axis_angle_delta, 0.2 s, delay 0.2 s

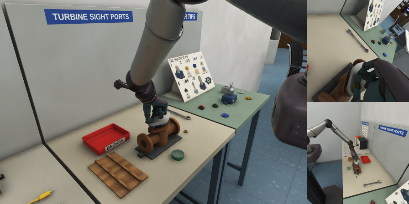R 542 38 132, 0 0 -100, 20 -98 0, 4, tips 17 32 107, 22 59 108, 7 44 68, -10 40 60, -21 40 54. Base. Camera 121 543 505, 58 -71 -40, -78 -63 -1

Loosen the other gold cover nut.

position: 0.4 -0.2 0.0; rotation: 0.00 0.00 1.00 62.5; gripper: 0.0; thumb: 0.2 1.5 -0.8; index: -0.1 -1.5 -0.9; middle: 0.0 0.0 -0.5; ring: 0.0 0.1 -0.3; little: 0.0 0.1 -0.2
base: 0.0 0.0 0.0
